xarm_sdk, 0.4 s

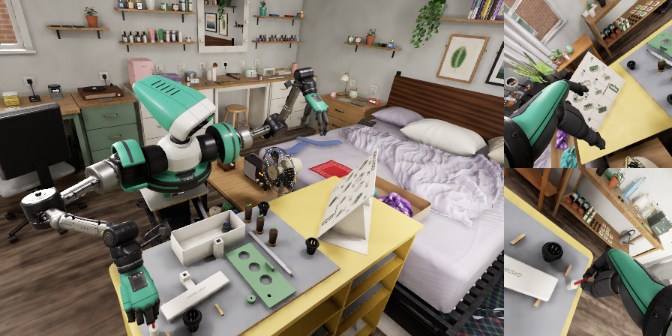R 620 -324 896, 0 0 -100, 100 0 0, 0, tips 15 38 125, 16 56 126, 6 43 74, -10 41 66, -21 39 60. L 369 469 1167, 0 0 -100, -100 0 0, 96, tips 15 12 123, 24 -105 124, 6 -106 125, -10 -40 66, -21 -39 59. Base. Camera 1116 -424 1583, -69 54 -48, 59 80 6
right.set_servo_cartesian([620.3, -324.4, 896.5, 179.9, 0.2, 89.8])
right.set_gripper_position(0)
right.move_thumb(14.9, 37.6, 125.0)
right.move_index(16.1, 55.7, 126.5)
right.move_middle(6.1, 43.5, 74.1)
right.move_ring(-9.9, 40.8, 65.6)
right.move_little(-20.9, 39.2, 59.7)
left.set_servo_cartesian([368.7, 468.7, 1167.3, 180.0, 0.0, -90.0])
left.set_gripper_position(850)
left.move_thumb(15.1, 12.3, 123.0)
left.move_index(23.9, -105.4, 124.4)
left.move_middle(5.9, -106.2, 125.3)
left.move_ring(-9.8, -39.8, 66.0)
left.move_little(-20.9, -38.5, 59.2)
base.move(0.0, 0.0, 0.0)

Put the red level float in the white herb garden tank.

right.set_servo_cartesian([620.5, -324.4, 900.1, 179.9, 0.2, 89.8])
right.move_thumb(15.8, 44.5, 122.3)
right.move_index(16.9, 48.0, 123.8)
right.move_middle(6.1, 43.5, 69.8)
right.move_ring(-9.9, 40.8, 60.6)
right.move_little(-21.0, 39.2, 55.8)
left.set_servo_cartesian([368.7, 468.6, 1167.3, 180.0, -0.1, -90.0])
left.move_thumb(15.0, 12.0, 123.1)
left.move_index(23.1, -105.7, 124.2)
left.move_middle(6.0, -106.2, 125.3)
left.move_ring(-9.9, -39.8, 65.6)
left.move_little(-21.2, -38.7, 59.6)
base.move(0.0, 0.1, 0.0)
